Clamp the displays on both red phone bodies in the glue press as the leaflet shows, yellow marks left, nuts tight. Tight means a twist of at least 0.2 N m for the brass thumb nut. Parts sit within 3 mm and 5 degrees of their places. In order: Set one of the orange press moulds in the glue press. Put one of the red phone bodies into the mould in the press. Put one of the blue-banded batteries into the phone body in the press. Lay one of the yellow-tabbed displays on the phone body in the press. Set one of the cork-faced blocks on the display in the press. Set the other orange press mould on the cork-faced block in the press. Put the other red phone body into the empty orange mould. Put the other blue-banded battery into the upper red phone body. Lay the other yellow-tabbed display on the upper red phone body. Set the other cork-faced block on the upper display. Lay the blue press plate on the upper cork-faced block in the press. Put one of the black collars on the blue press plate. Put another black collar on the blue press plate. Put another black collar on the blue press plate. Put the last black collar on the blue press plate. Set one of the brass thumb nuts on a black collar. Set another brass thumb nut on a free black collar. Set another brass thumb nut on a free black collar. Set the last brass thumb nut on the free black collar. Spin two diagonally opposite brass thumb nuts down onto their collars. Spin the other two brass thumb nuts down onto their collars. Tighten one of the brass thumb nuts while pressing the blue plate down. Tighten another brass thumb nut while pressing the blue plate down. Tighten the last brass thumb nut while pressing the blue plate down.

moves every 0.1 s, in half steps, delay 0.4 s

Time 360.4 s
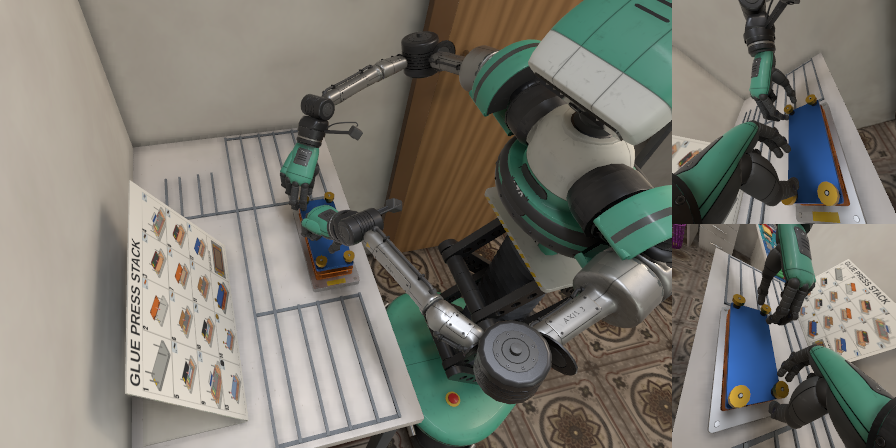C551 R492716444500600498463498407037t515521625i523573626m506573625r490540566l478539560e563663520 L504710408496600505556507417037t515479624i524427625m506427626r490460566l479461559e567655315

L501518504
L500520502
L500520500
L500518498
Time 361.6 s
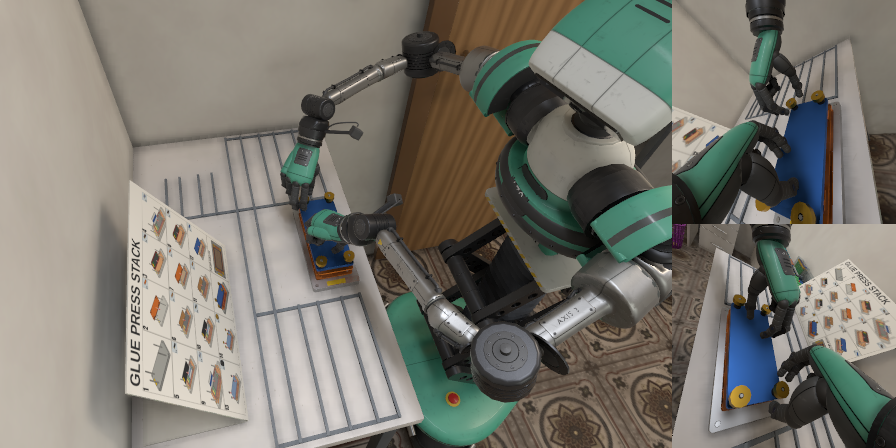C551 R492716444500600498463498407037t515521625i523573626m506573625r490540566l478539560e563663520 L505718412492599507574510434037t515479624i524427625m506427626r490460566l479461559e567661318

Lt500499501
hold
Lt501499501
hold
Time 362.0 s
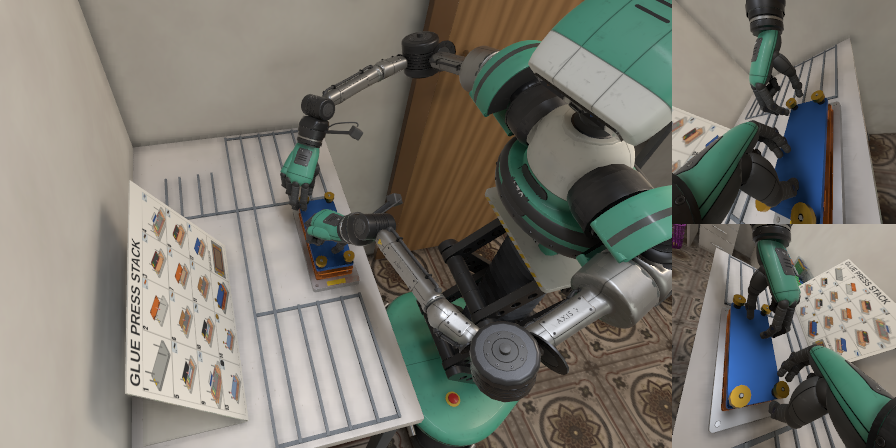C551 R492716444500600498463498407037t515521625i523573626m506573625r490540566l478539560e563663520 L505718412493599507574510434038t515480624i524427625m506427626r490460566l479461559e567661318

L500516500
L500518500
R496500497
R492502488
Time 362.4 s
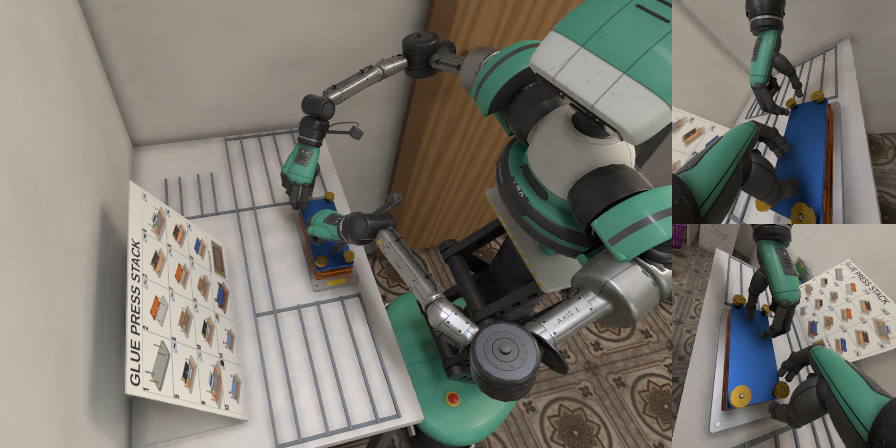C551 R492716444500600498463498407037t515521625i523573626m506573625r490540566l478539560e563663520 L505718412493600507574510434037t515479625i524427625m506427626r490460566l479461559e566661318

R488504477502500498500
R495504475 L498518500t502500500
R503500476
R505500476t500504499
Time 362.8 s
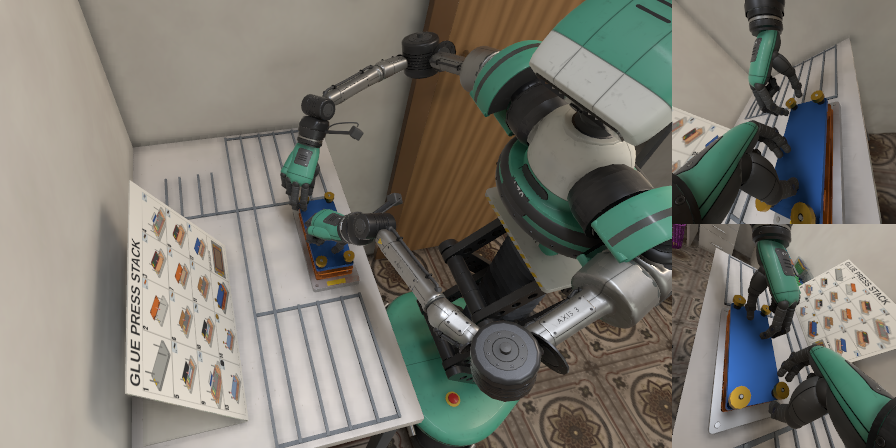C551 R492716443500600498463498407037t515521625i523573626m506573625r490540566l478539560e563663520 L505718412493600507574510434037t514479625i524427625m506427626r490460566l479461559e566661318

R497500475t500507499
R489500475t500509499
R479500482t498512499 Lt502498500
R473500491t496512498 Lt503499501
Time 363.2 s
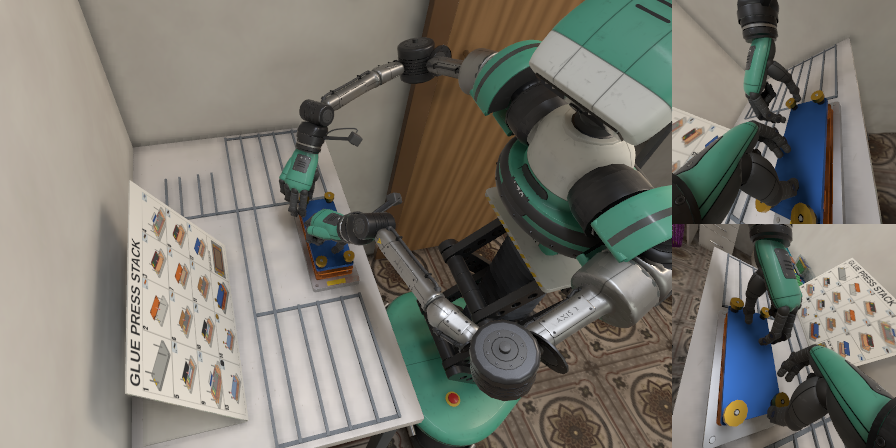C551 R492717439501600499463500407044t515514625i523573626m506573625r490540566l478539560e561665517 L505718412493600506574510434038t514480624i524427625m506427626r490460566l479461559e566661318

R469500500t493510498 L498520500
R469500512t491505499
R476502520t491500500
R487502526t493496501
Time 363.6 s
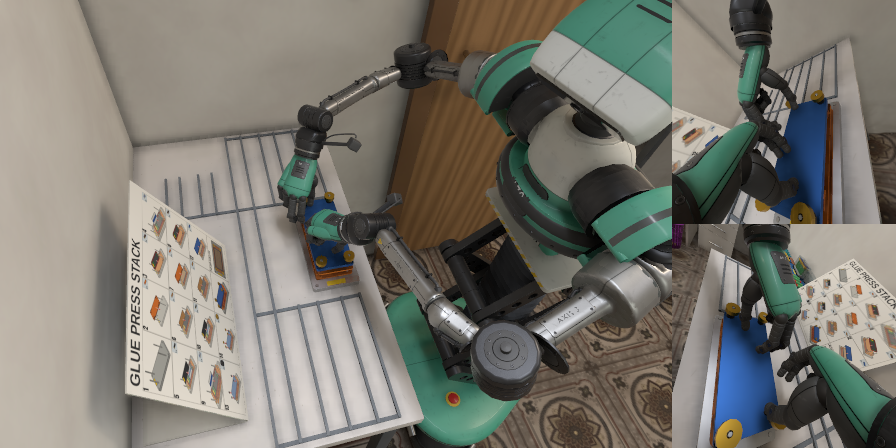C551 R491717434501600499463500407039t522519625i523573626m506573625r490540566l478539560e558667514 L505718412493600507574510434037t515479624i524427625m506427626r490460566l479461559e566661318

R495504526t496494501
R504502523t499493501 L500520500t501499500
R513502519t501491501
R518500512t503493501
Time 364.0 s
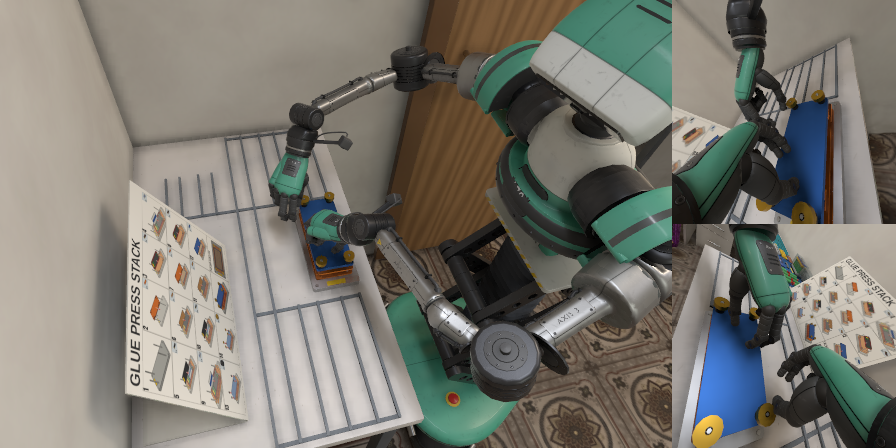C551 R486716436501600499463499407029t514529623i523573626m506573625r490540566l478539560e556668512 L505718412493600507574510434037t516479625i524427625m506427626r490460566l479461559e566661318

R522502504t505494501 L502518500t501498500
R522502494t506497501
R517500487t506500501 L500518500
R510500480t505503500
